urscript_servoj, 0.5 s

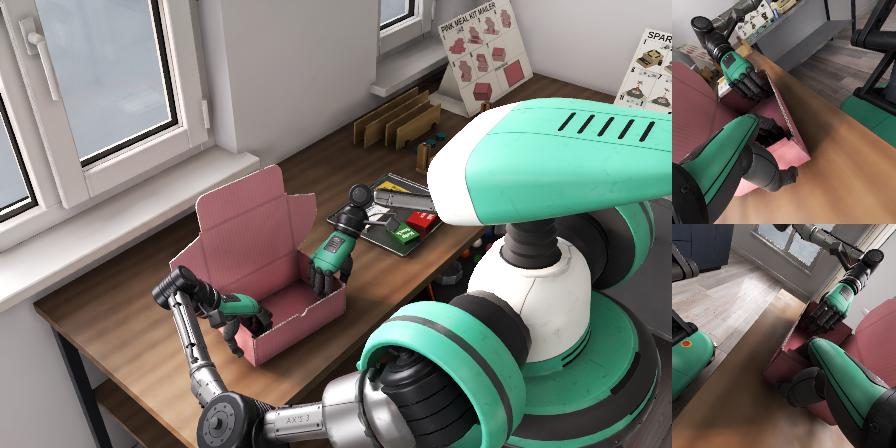R joints 51 38 -49 83 96 -75 -61, 489 -110 27, -13 13 -98, 3 99 13, 3, tips 15 38 123, 21 57 125, 3 56 123, -13 54 120, -27 56 109. L joints 59 27 -48 67 89 -88 -70, 524 107 35, -14 -1 -99, 15 99 -3, 46, tips 15 -23 124, 21 -81 125, 4 -85 126, -13 -81 122, -28 -76 109. Torso joints 221. Base. Camera -190 661 998, 53 -60 -60, -75 -66 -1
servoj([0.8929, 0.6657, -0.8494, 1.4412, 1.6770, -1.3105, -1.0636]) # right
rq_move(246) # right
set_thumb([0.015, 0.038, 0.123]) # right
set_index([0.021, 0.057, 0.125]) # right
set_middle([0.003, 0.056, 0.123]) # right
set_ring([-0.013, 0.054, 0.120]) # right
set_little([-0.027, 0.056, 0.109]) # right
servoj([1.0383, 0.4672, -0.8406, 1.1707, 1.5554, -1.5350, -1.2130]) # left
rq_move(134) # left
set_thumb([0.015, -0.023, 0.124]) # left
set_index([0.021, -0.081, 0.125]) # left
set_middle([0.004, -0.085, 0.126]) # left
set_ring([-0.013, -0.081, 0.122]) # left
set_little([-0.028, -0.076, 0.109]) # left
set_torso([0.221])
set_base([0.000, 0.000, 0.0000])

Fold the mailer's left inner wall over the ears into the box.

servoj([0.8932, 0.6624, -0.8502, 1.4371, 1.6770, -1.3099, -1.0649]) # right
rq_move(255) # right
set_thumb([0.014, 0.064, 0.112]) # right
set_index([0.020, 0.044, 0.120]) # right
set_middle([0.004, 0.051, 0.121]) # right
set_ring([-0.012, 0.049, 0.118]) # right
servoj([1.0582, 0.4555, -0.8726, 1.1562, 1.5063, -1.5451, -1.1921]) # left
rq_move(165) # left
set_thumb([0.015, -0.028, 0.124]) # left
set_index([0.021, -0.074, 0.125]) # left
set_middle([0.004, -0.079, 0.126]) # left
set_ring([-0.013, -0.079, 0.122]) # left
set_little([-0.028, -0.077, 0.109]) # left
set_base([0.000, 0.000, 0.0002])
